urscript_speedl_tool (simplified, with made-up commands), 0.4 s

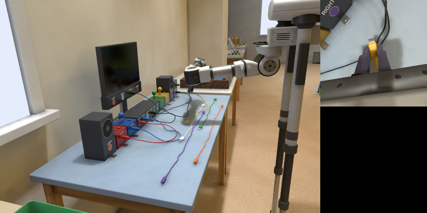R 194 418 1726, -25 90 36, 82 0 58, 16. Base. Camera 500, -2 29 96, 100 6 0

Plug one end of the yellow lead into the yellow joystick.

speedl(in_tool([-0.024, -0.184, -0.002, 0.29, -0.01, -0.67]), a=5)
rq_move(255)
set_base([0.000, 0.000, 0.000])
